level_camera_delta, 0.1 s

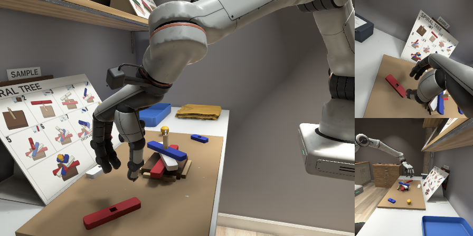R -118 238 454, 0 100 0, -79 0 61, 45, tips 21 33 177, 34 99 178, 9 100 178, -14 57 94, -30 56 85. Base. Camera 354, 0 28 96, 100 0 0

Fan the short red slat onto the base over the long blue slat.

R494533483500521500500t500500500i499500499m500500500r500500499l500500500 B500500500
